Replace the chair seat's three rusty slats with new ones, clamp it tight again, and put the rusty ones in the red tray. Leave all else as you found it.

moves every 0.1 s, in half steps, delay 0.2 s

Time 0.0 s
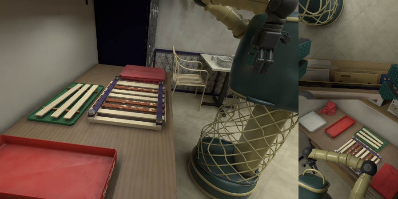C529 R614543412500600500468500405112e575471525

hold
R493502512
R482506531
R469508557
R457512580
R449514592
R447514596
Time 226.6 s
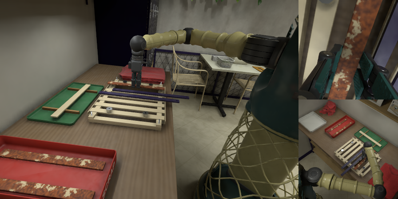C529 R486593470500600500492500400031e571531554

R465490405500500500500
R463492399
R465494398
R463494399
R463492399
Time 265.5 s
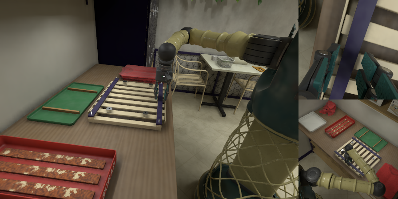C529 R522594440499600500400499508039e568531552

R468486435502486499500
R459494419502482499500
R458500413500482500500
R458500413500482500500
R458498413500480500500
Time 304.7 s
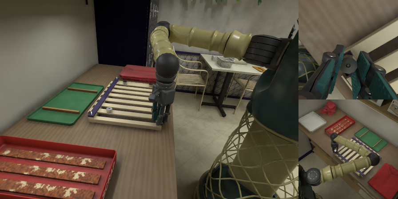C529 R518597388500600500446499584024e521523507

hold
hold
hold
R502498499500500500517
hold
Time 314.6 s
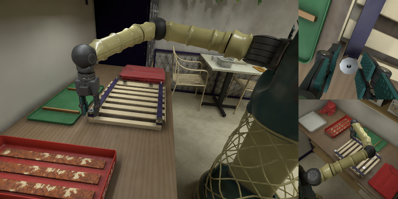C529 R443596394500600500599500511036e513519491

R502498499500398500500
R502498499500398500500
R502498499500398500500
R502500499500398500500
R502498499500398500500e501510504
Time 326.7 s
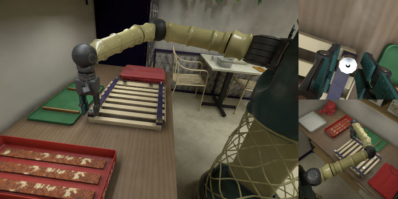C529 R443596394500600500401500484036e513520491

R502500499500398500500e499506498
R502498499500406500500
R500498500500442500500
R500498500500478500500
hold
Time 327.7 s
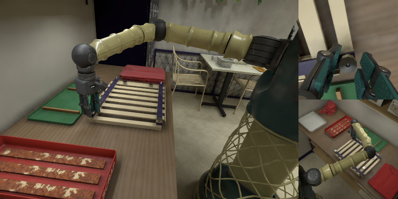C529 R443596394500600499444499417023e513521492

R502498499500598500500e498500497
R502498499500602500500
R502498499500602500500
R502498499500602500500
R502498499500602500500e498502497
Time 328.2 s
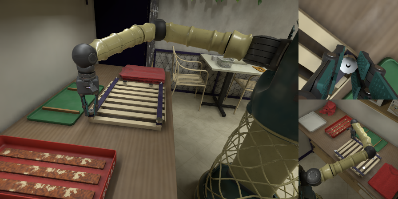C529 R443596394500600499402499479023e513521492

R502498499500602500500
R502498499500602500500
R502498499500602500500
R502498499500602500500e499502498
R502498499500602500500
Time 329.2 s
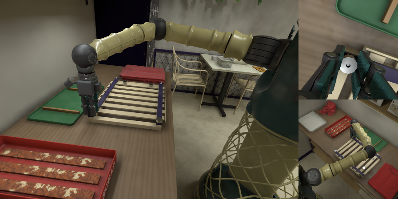C529 R443596394500600500512500599023e513520491

R502498499500602500500
R502498499500602500500
R502498499500602500500e501500502
R502498499500600500500
R502498499500594500515
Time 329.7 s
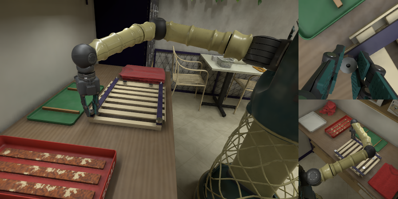C529 R443596394500600500592500539023e513519491

R502498499500560500513
R502498499500516500500
R502500499500464500500
R502500499500420500500e501510504
R502498499501400502500
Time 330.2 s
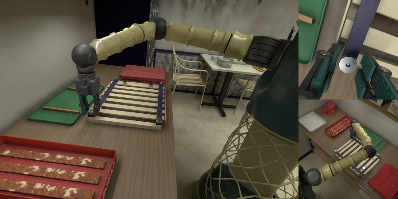C529 R443596394500600500600500506036e513519491

R501498502500398500500
R500498500500398500500
R502498499500398500500
R502500499500400500500
R503498501500400500500
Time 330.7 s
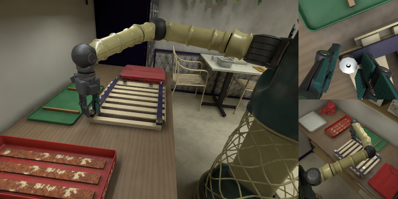C529 R443596394500600500554500584036e513520491

R503498501500398500500
R502498499500398500500e500506500
R502498499500400500500
R500498500500398500500
R500498500500398500500
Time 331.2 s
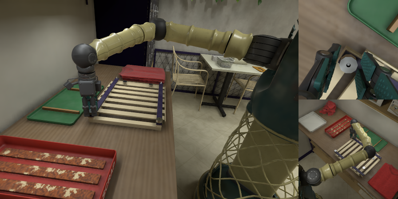C529 R443596394500600500472500596036e513520491

R502498499500398500500
R502498499500398500500e500504500
R502498499500398500500
R502498499500400500500
R502498499500400500500
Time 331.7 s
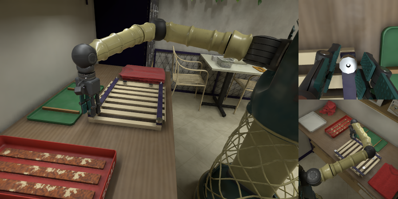C529 R443596394500600500405500532036e513520491

R502498499500398500500
R502498499500398500500e501510504
R502498499500398500500
R500502500500406500483
R502500499500442500500
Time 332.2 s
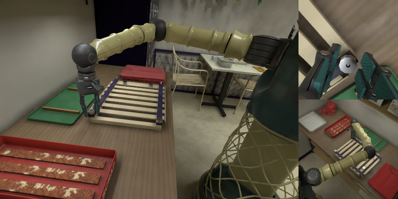C529 R443596394500600500425500434036e513521491

R502496499500486500500
R502496499500540500500
R502496499500582500500
R502496499500600500500
R502496499500602500500
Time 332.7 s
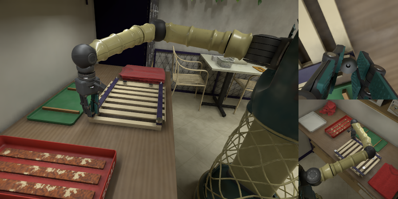C529 R443596394500600500428500431023e513521491

R502496499501600502500
R502496499501602502500e500504500
R502496499500602500500
R502496499500602500500
R502496499500602500500
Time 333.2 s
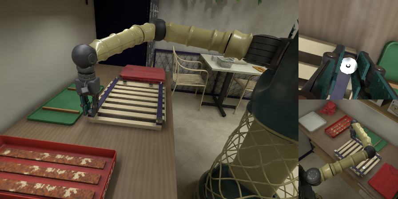C529 R443596394500600500402500519023e513521491

R502496499500602500500
R502496499500600500500
R502496499500600500500e501500502
R502496499500602500500
R502496499501602502500
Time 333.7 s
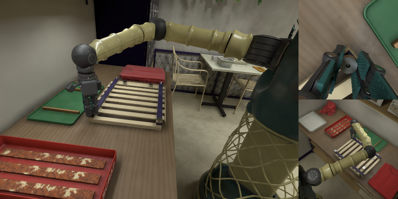C529 R443596394500600500458500591023e513520491

R502496499501602502500
R502496499500602500500e500502500
R502496499500602500500
R502496499500602500500
R502496499500602500500
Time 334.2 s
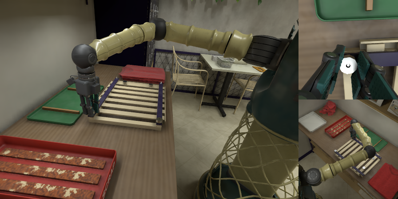C529 R443596394500600500558500582023e513520491

R502496499500602500500
R502496499500602500500e500502500
R502496499500594500515
R502496499500560500513
R502496499500524500500
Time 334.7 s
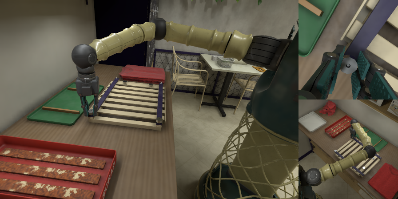C529 R443596394500600499600500502023e513519491

hold
hold
hold
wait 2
R502498499501458502500
R502498499501416502500
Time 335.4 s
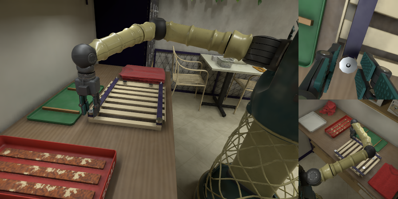C529 R443596394500600499600500492036e513519491

R502498499500398500500
R502500499500398500500
R502500499500400500500
R502500499500400500500e500506500
R502498499500398500500
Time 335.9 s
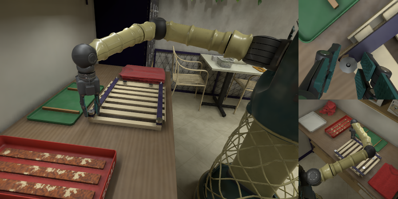C529 R443596394500600500577501564036e513519491

R501498502500398500500
R501498502500398500500
R502500499500398500500
R502500499500398500500e499508503
R502500499500398500500
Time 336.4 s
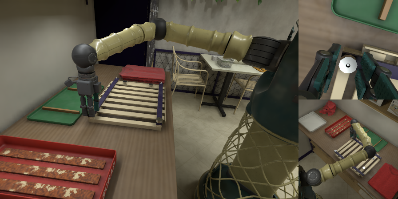C529 R443596394500600499493501600036e513519491

R503500501500400500500
R502498499501398502500
R502496499501398502500
R502498499500400500500
R500500500500400500500e500506500
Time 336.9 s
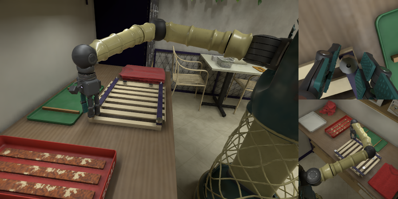C529 R443596394500600500419500559036e513520491

R500500500500398500500
R502498499500398500500
R502496499500398500500
R502498499500398500500
R502498499500406500483
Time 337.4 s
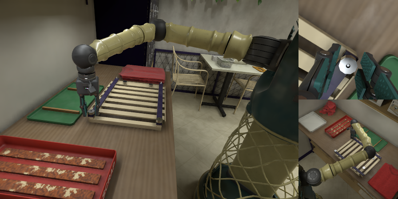C529 R443596394500600499408499460036e513521491

R502498499500442500500e499504498
R502498499500488500500
R502498499500542500500
R502498499500582500500
R502498499500598500500
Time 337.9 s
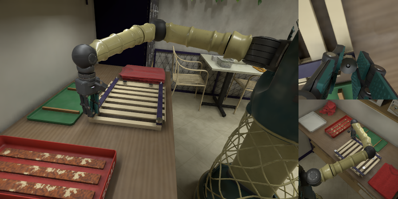C529 R443596394500600499441499419024e513521491

R502498499500602500500e499502498
R502498499500602500500
R502498499500602500500
R502498499500600500500
R502498499500600500500e499500498
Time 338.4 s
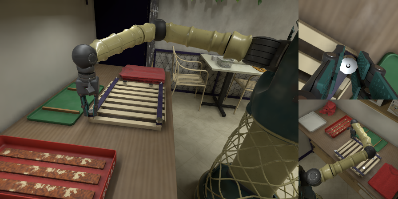C529 R443596394500600499400500503023e513520491

R502498499500602500500
R502498499500602500500
R502498499500602500500
R502498499500600500500e499502498
R502498499500602500500
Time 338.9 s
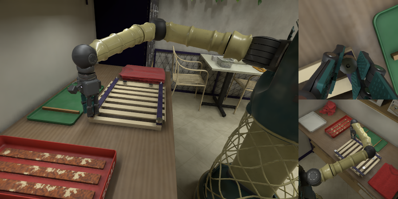C529 R443596394500600500444500583023e513520491

R502498499500602500500
R502498499500602500500
R502498499500602500500
R502498499500600500500e501502502
R502496499500602500500
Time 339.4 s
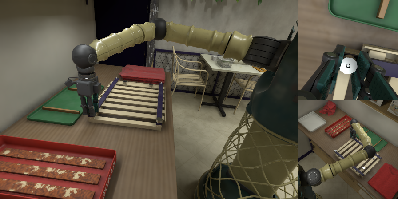C529 R443596394500600500535500594023e513519491

R502496499500602500500
R502496499500602500500
R502496499500602500500
R502496499500594500514e501506504
R502496499500560500513
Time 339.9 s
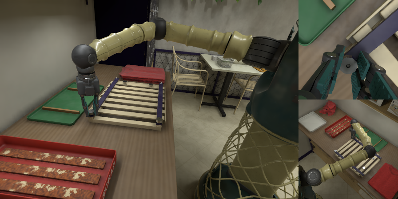C529 R443596394500600500597500526023e513519491

R502496499500516500500
R502496499500462500500
R502498499500420500500
R502498499500402500500
R502498499500398500500
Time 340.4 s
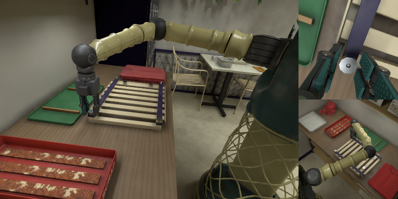C529 R443596394500600500599500511037e513519491

R502500499500398500500
R502500499500398500500
R503498501500400500500e501504502
R503498501500400500500
R502500499500398500500
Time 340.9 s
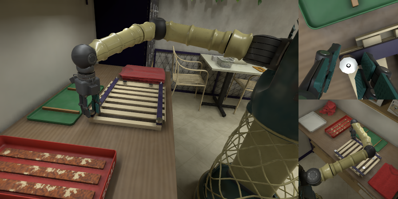C529 R443596394500600500557500582037e513519491

R501496497500398500500
R502498499500398500500e501504502
R502498499500400500500
R500498500500398500500
R500498500500398500500
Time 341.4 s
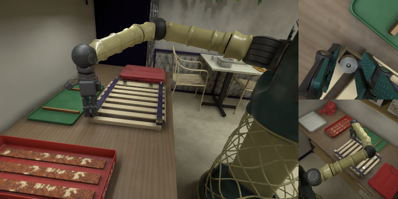C529 R443596394500600500458500591037e513520491

R503498501500398500500
R502498499500398500500e501510504
R502498499500398500500
R502502499500400500500
R502500499500398500500
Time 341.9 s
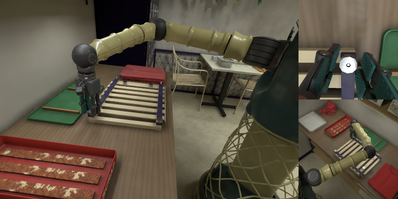C529 R443596394500600500402500518037e513521491

R502498499500398500500
R500498500500398500500
R500498500500406500500
R503498501500442500500
R503498501500478500500
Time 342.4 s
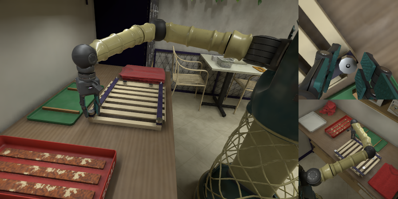C529 R443596394500600500422500437037e513521491

hold
hold
R502500499500502500483
R502502499500510500481
R502502499500544500500
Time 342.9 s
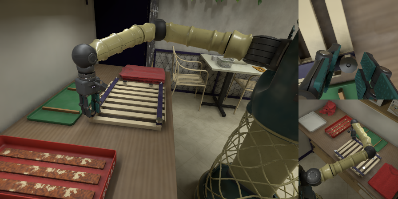C529 R443596394500600499441499419037e513521491

R502500499500580500500e499504498
R502500499500600500500
R502500499500602500500
R502500499500602500500
R502500499500602500500
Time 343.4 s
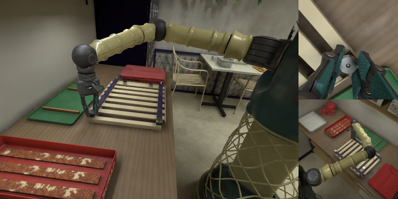C529 R443596394500600499406500467024e513521491

R502500499500602500500e499502498
R502500499500600500500
R502500499500598500500
R502500499500590500500
R502500499500580500500
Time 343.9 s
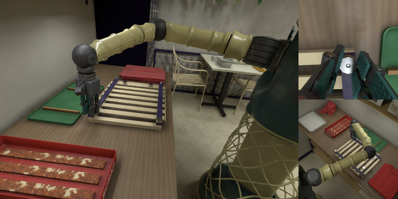C529 R443596394500600499413500549024e513520491

R502498499500576500500e499502498
R502498499500570500500
R502498499500496500500
hold
hold
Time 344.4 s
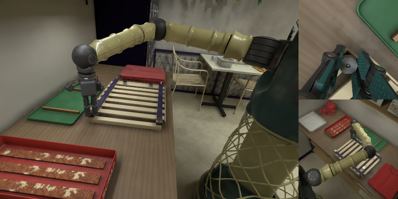C529 R443596394500600500468500595024e513520491

hold
R502498499500500500500
R502498499500500500517
hold
hold
hold
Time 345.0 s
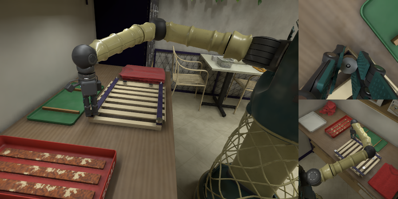C529 R443596394500600500456500590031e513520491

R502498499500502500500
R502488499
R500476500500500500506
R506470515500508500500
R511472538500522500500
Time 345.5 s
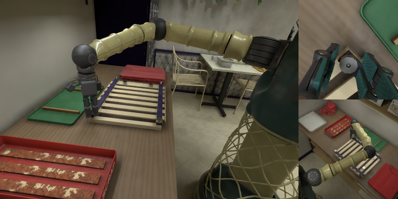C529 R443595394500600499457500590040e513519491

R517480556500532500500
R520488566500536500500
R520494569500536500500
R520494569500536500500
R520494569502538499500
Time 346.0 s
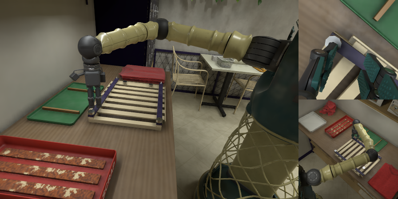C529 R446590405500600499476501597046e518520502

R520494569502538499500
R519494567502538499500
R520494569502538499500
R520494569500536500500
R520496569500536500500
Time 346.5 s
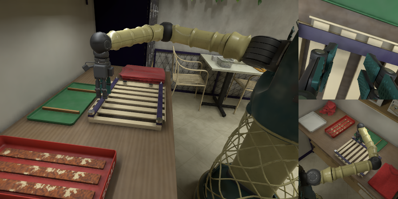C529 R450589424499600500511501599046e528525517

R522498568502538499500
R520498566502538499500
R520498566502536499500
R522498568500536500500
R523500566501538502500
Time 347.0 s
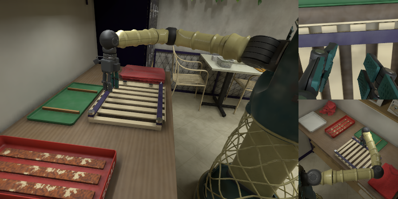C529 R456588445500600499548501588046e542533532

R524500564503538501500e545520537
R524500564502536499500
R524502564502536499500
R524504564500538500500
R522504565500538500500
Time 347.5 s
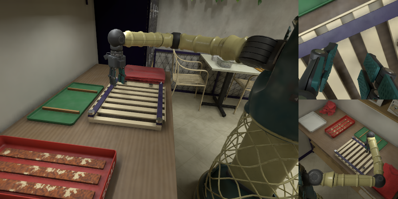C529 R461589464500600499575501566046e554540543

R522504565502536499500
R523504562502536499500
R520510554502532499500
R515514543500526500500
R508512523500514500500
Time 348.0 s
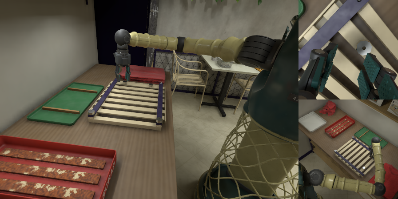C529 R465591481500600499592500539046e565545549

R504506507503506501500
R503500498
R502498496500500500500
hold
R502500496500500500493e496484498
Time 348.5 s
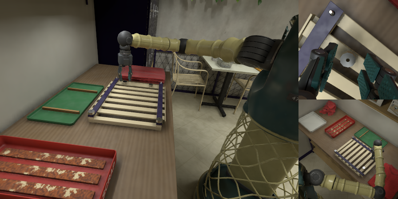C529 R467593487500600500596500527046e569548551

R502510496
R499522496
R501530497
R499524498
R502516499
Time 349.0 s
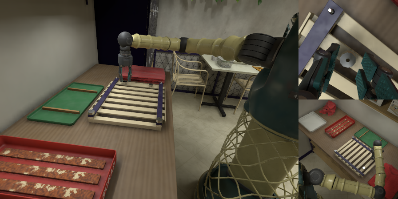C529 R467596487500600500596500527039e570546551

hold
hold
R502500499500500500478
hold
hold
